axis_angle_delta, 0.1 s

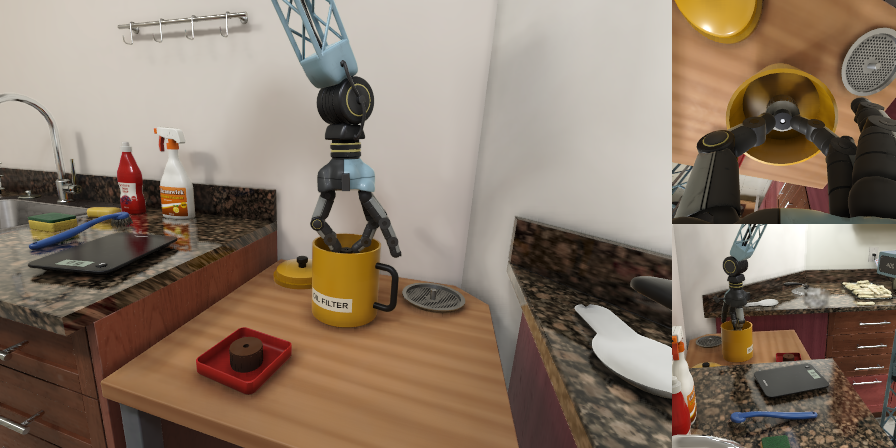R 551 -563 156, 1 -5 -100, -5 -100 5, 19, tips 0 -24 175, 30 96 176, 0 19 177, -30 96 176. Camera -112 -523 368, 97 -2 -25, -2 -100 3

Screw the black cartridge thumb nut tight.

position: -0.1 0.1 -0.7; rotation: 0.03 0.03 -1.00 13.5; gripper: 0.5; thumb: 0.0 1.7 -0.6; index: 0.0 0.0 0.0; middle: 0.0 -2.6 -1.1; ring: 0.0 0.0 0.0
